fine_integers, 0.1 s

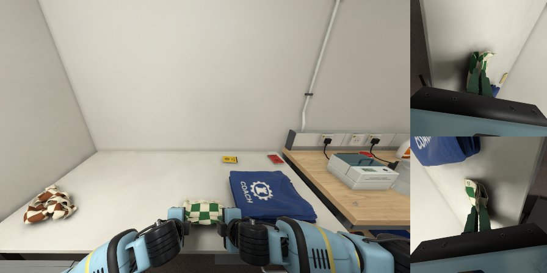R 482 -60 932, 69 27 -67, -69 -1 -72, 5. L 486 85 930, 72 -8 -69, 70 0 72, 4. Base. Head 0 25. Camera 147 0 1441, 91 0 -42, 0 -100 0
48159,-6000,93230,-17689,15578,-4809,523,48581,8478,92980,17595,16932,6642,375,0,0,0,7,4375

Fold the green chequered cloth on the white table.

46351,-5981,91788,-17446,15285,-5271,458,46608,8449,91485,17337,16488,7014,0,18,12,-1,4,4401
